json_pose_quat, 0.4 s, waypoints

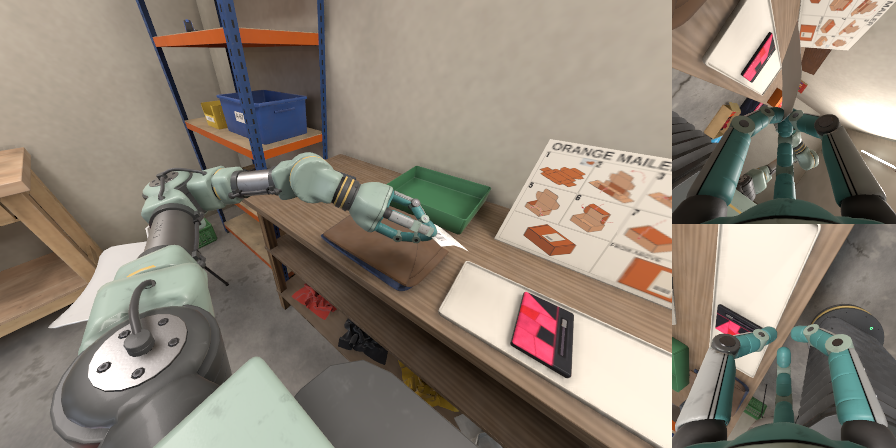R 395 -242 166, 30 2 -95, -95 11 -30, 20, tips 0 -18 146, 16 9 147, -16 9 147. L 442 144 190, 42 -84 -34, 85 23 47, 0, tips 0 6 146, 5 -4 147, -6 -2 146. Base. Head 41 37. Camera 89 58 452, 60 53 -61, 66 -75 0
{"right": {"position": [0.395, -0.242, 0.166], "rotation": [0.120, -0.661, 0.735, -0.096], "gripper": 0.020, "thumb": [0.000, -0.018, 0.146], "index": [0.016, 0.009, 0.147], "middle": [-0.016, 0.009, 0.147]}, "left": {"position": [0.442, 0.144, 0.190], "rotation": [0.550, 0.597, 0.560, -0.166], "gripper": 0.000, "thumb": [0.000, 0.006, 0.146], "index": [0.005, -0.004, 0.147], "middle": [-0.006, -0.002, 0.146]}, "base": [0.000, 0.000, 0.000], "head": [0.723, 0.650]}

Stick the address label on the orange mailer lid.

{"right": {"rotation": [0.122, -0.658, 0.737, -0.095], "middle": [-0.017, 0.009, 0.147]}, "left": {"position": [0.438, 0.119, 0.191], "rotation": [0.548, 0.602, 0.556, -0.170], "gripper": 0.031, "thumb": [0.000, -0.018, 0.131], "index": [-0.024, 0.015, 0.121], "middle": [0.022, 0.012, 0.122]}, "base": [0.000, -0.001, 0.000]}
